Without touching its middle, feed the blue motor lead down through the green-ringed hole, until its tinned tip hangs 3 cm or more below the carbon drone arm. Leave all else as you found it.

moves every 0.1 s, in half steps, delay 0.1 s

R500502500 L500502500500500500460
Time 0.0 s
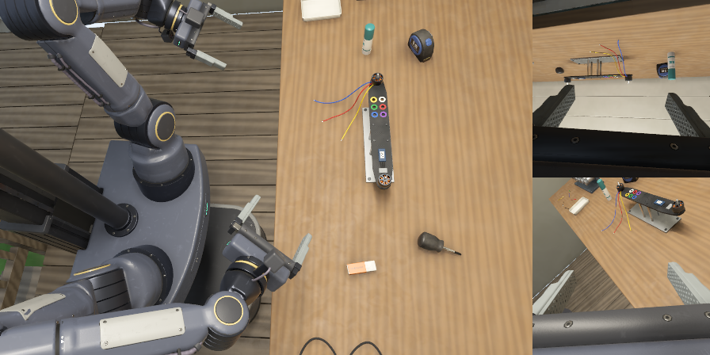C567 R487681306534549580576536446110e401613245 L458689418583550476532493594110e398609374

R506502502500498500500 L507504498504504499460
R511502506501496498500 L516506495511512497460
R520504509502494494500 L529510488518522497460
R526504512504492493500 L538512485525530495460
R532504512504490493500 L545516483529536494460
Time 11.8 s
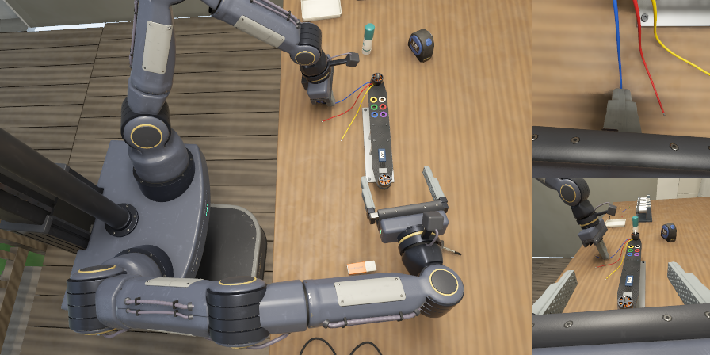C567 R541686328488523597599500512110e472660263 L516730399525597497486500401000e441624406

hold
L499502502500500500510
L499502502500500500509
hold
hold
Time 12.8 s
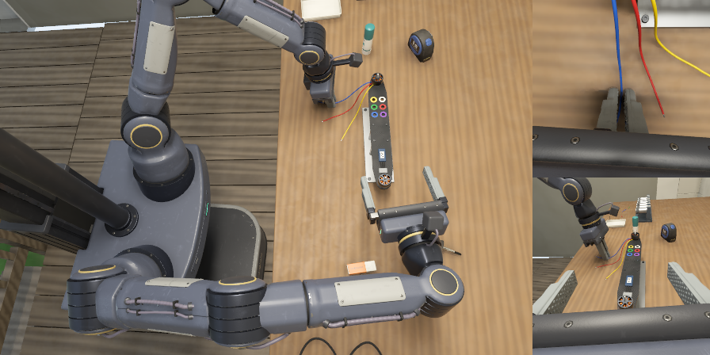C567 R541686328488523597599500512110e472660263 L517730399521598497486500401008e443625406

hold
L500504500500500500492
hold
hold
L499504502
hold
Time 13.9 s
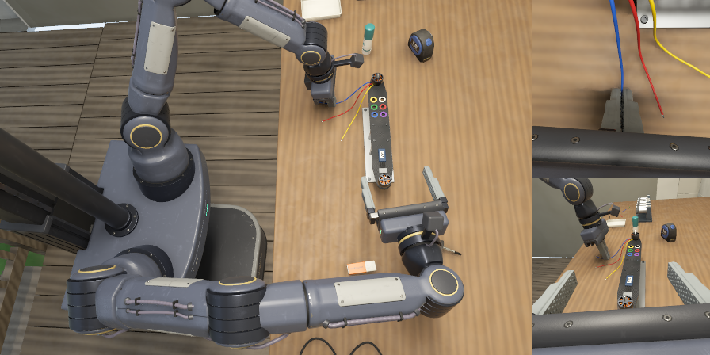C567 R541686328488523597599500512110e472660263 L517730398521598497486500401001e443625406

L503464499499486483500
L504456499498482479500
L507448498500480475500
L507444498501478471500
L511444497501476471500
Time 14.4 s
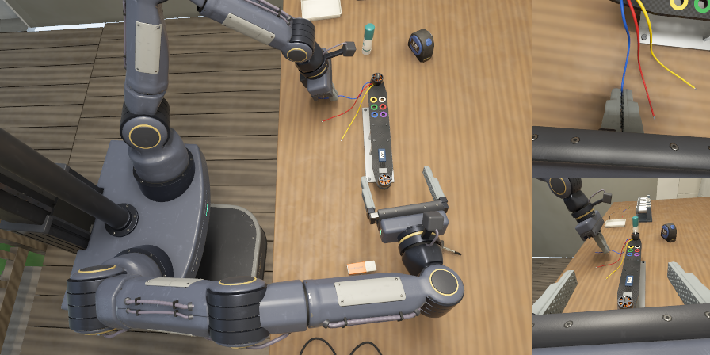C567 R541686328488523597599500512110e472660263 L519719398539592501501501400001e432618402

L514450494501476471500
L519454491503476471500
L522458490503476471500
L524462491503474471500
L526464489503474471500
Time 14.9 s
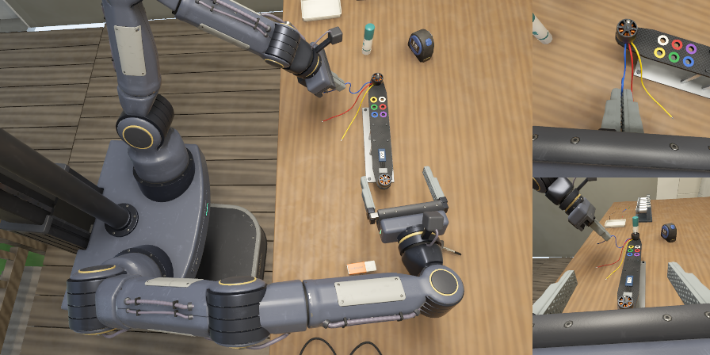C567 R541686328488523597599500512110e472660263 L523707396560579514522500402001e425615397

L529466488505474472500
L529468488505474472500
L531472487505474472500
L532476485505474470500
L535486482507474471500
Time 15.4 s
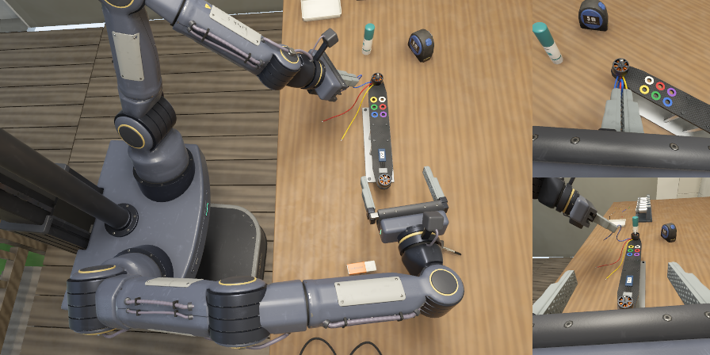C567 R541686328488523597599500512110e472660263 L531699393572562532543496410001e431614391

L535492482509474471500
L540500481509474471500
L538504480509476471500
L533506481508480473500
L527506481509482478500
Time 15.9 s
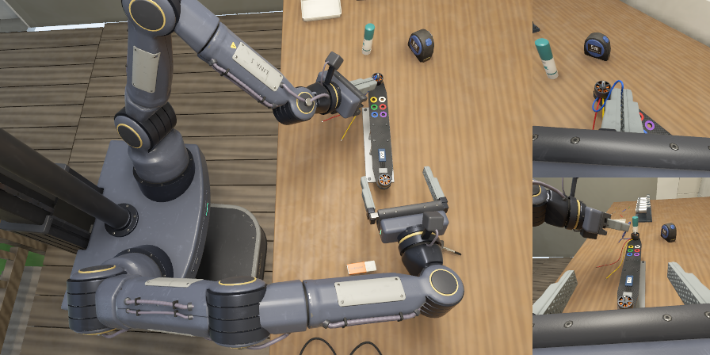C567 R541686328488523597599500512110e471660263 L540697388575540552560490421001e447619378

L519506487507486483500
L513504492504490489500
L507502498
hold
hold
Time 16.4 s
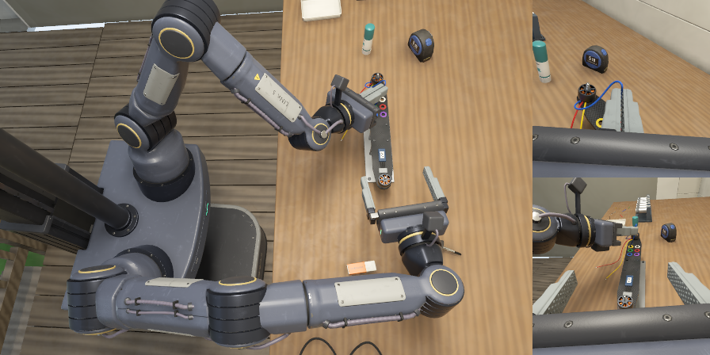C567 R541686328488523597599500512110e472660263 L544698385574529561566486426001e454623372

hold
L499502502506500495500
L499500502511500493500
L498500499516502490500
L496498499519502487500
